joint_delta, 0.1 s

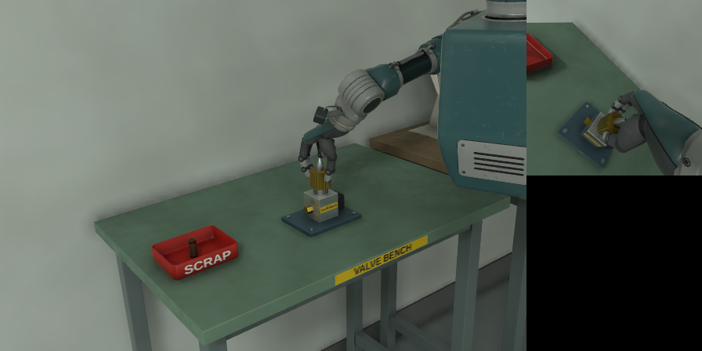R joints 78 69 -99 129 36 -72 87, 466 -224 115, 0 0 -100, 97 -25 0, 34, tips 16 23 124, 25 71 125, 6 74 125, -10 43 56, -22 41 51. Torso joints 768. Base. Camera -107 854 604, 52 -77 -37, -84 -54 -6

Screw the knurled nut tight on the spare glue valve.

R488399524465542274759486t503534488i497485496m499481494r500500500l500500500 B500500500
